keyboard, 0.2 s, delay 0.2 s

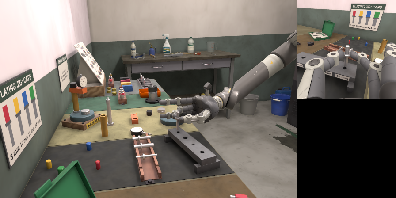R 107 323 797, -82 6 -57, -57 -4 82, 14, tips 0 -18 175, 30 107 171, 0 18 178, -30 107 171. Camera 425, -1 30 95, 100 4 0

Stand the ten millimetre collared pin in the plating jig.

> f4 s1 x13
